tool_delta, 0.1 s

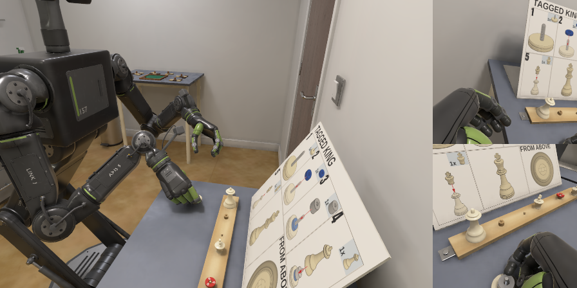R -48 471 616, 50 84 23, 42 0 -91, 8, tips 18 30 106, 18 62 108, 7 44 67, -10 42 59, -22 41 54. L -31 385 761, -9 62 -78, -99 0 11, 42, tips 15 -19 124, 21 -75 125, 4 -75 125, -12 -76 122, -28 -78 109. Base. Camera 481, 1 43 90, 100 -2 0

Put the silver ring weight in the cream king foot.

R500500500500500500504t500496501i500503500m500500500r500500499l501500500 L500500500500500500501t500500500i500500500m500501500r500499500l500500500 B500500500
